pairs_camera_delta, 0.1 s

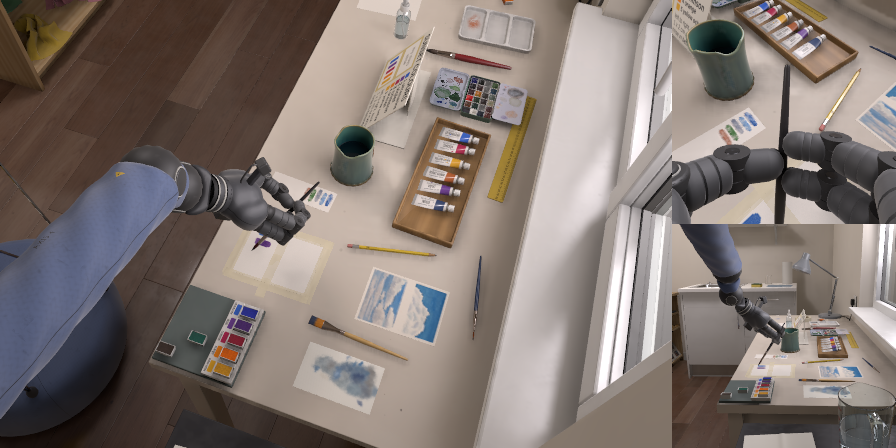R -76 -28 1137, 61 10 78, 44 78 -45, 0, tips 0 -12 158, 15 8 161, -15 9 161. Base. Camera 1823, 4 -52 -85

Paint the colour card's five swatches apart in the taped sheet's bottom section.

position x=+3 y=-7 z=+17 rotation rx=-0.2 ry=-0.7 rz=-0.2 thumb thumb_x=+0 thumb_y=+19 thumb_z=-19 index index_x=+0 index_y=-12 index_z=-7 middle middle_x=+0 middle_y=-10 middle_z=-4 | base forward=+0 left=+0 turn_left=+0.0
